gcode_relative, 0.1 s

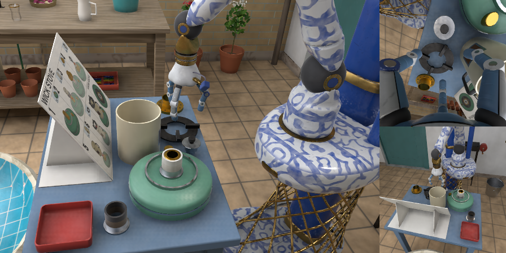R 324 -252 854, 0 1 -100, 89 -45 0, 91, tips 0 -54 146, 47 27 147, -46 27 147. Base. Camera 849 486 1424, -49 -65 -58, -83 56 7

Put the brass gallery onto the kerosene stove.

G91 G1 X-8.5 Y-20.3 Z-7.4 A0.0 B0.0 C0.0 S92.1
